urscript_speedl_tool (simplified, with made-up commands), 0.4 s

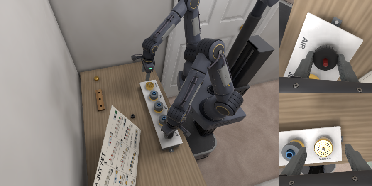R 42 804 768, -8 100 -2, -25 0 97, 73. L 173 900 399, 0 100 -1, -81 0 -58, 45. Base. Camera 1812, 0 79 61, 100 0 0

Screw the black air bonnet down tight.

right: speedl(in_tool([0.000, 0.000, 0.000, 0.00, 0.00, 0.00]), a=5)
right: rq_move(85)
left: speedl(in_tool([0.001, 0.001, 0.000, -0.01, 0.00, 0.86]), a=5)
left: rq_move(126)
set_base([0.000, 0.000, 0.000])
